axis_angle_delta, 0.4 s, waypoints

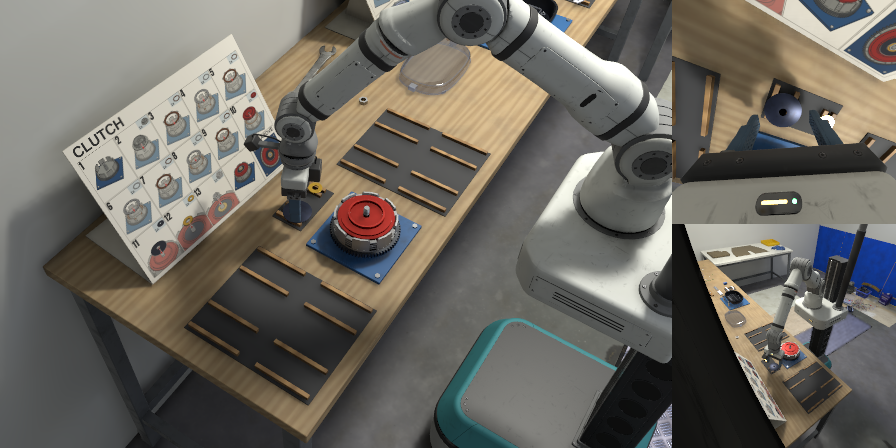R 616 267 42, 1 1 -100, 46 -89 0, 72. Base. Camera 43 1013 1118, 34 -53 -77, -83 -56 2

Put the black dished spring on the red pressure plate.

position: 0.1 0.2 -2.3; rotation: 0.52 -0.85 0.01 0.2
